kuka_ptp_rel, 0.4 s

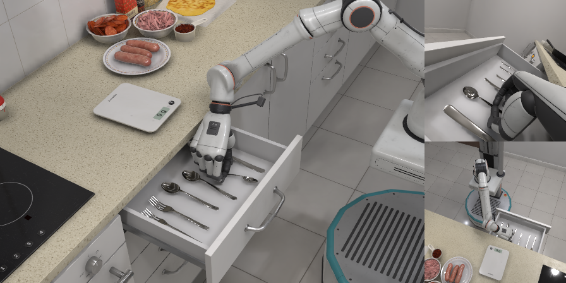R joints -31 44 83 31 63 -114, 530 447 757, -10 0 -99, -16 99 1, 0, tips 26 54 153, 27 75 155, 9 61 100, -14 58 89, -30 57 81. Torso joints 409. Camera -112 1458 1941, 42 -63 -66, -85 -53 -3

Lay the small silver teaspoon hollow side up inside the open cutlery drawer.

GRIP(0.2)
SET_thumb({thumb_x 0.1, thumb_y -6.8, thumb_z 0.2})
SET_index({index_x -0.3, index_y 5.9, index_z 0.6})
